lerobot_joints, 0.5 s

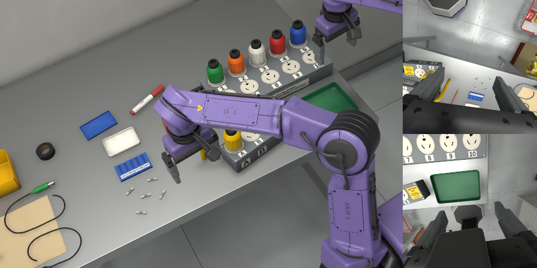R joints 145 -4 16 68 21 -92 44, 579 -124 237, 0 0 -100, 0 -100 0, 94. L joints 161 -18 -36 95 55 -96 -8, 461 364 293, 0 0 -100, 0 100 0, 94. Torso joints 709. Camera -245 575 1381, 57 -20 -80, -51 -84 -16
{"right_j1.pos": 144.7, "right_j2.pos": -4.1, "right_j3.pos": 16.1, "right_j4.pos": 68.2, "right_j5.pos": 21.1, "right_j6.pos": -91.7, "right_j7.pos": 44.1, "right_grip.pos": 100, "left_j1.pos": 160.9, "left_j2.pos": -17.7, "left_j3.pos": -36.3, "left_j4.pos": 94.9, "left_j5.pos": 54.7, "left_j6.pos": -96.1, "left_j7.pos": -7.6, "left_grip.pos": 100, "t1.pos": 708.8}

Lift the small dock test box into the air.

{"right_j1.pos": 147.0, "right_j2.pos": -2.0, "right_j3.pos": 17.8, "right_j4.pos": 72.3, "right_j5.pos": 18.5, "right_j6.pos": -84.9, "right_j7.pos": 36.9, "right_grip.pos": 68, "left_j1.pos": 157.5, "left_j2.pos": -14.2, "left_j3.pos": -35.7, "left_j4.pos": 91.8, "left_j5.pos": 57.4, "left_j6.pos": -100.8, "left_j7.pos": 1.5, "left_grip.pos": 100, "t1.pos": 708.8}
